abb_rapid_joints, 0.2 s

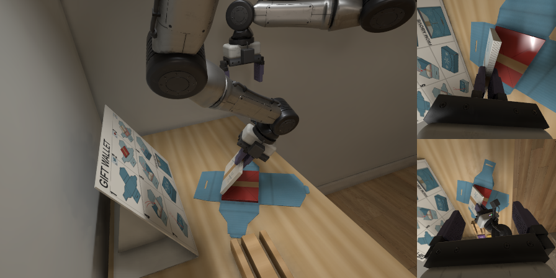R joints 48 -1 -66 70 42 -94 59, 510 70 301, 0 0 -100, 0 -100 0, 94. L joints 40 15 -103 74 21 -87 -124, 395 131 100, 28 51 -81, -39 -71 -58, 9. Torso joints 741. Base. Camera -153 372 516, 84 -23 -49, -31 -95 -9
T_ROB_R: MoveAbsJ [47.8,-0.8,-65.6,69.7,42.2,-93.5,59.4], vmax, fine, tool0;
T_ROB_R: g_MoveTo 94.0;
T_ROB_L: MoveAbsJ [40.0,14.6,-102.5,73.6,21.1,-87.3,-123.6], vmax, fine, tool0;
T_ROB_L: g_MoveTo 9.4;
Set_torso [740.8];
Set_base [0.0,0.0,0.0];

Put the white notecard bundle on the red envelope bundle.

T_ROB_L: MoveAbsJ [38.8,12.6,-102.8,70.0,20.6,-85.7,-123.4], vmax, fine, tool0;
T_ROB_L: g_MoveTo 6.9;
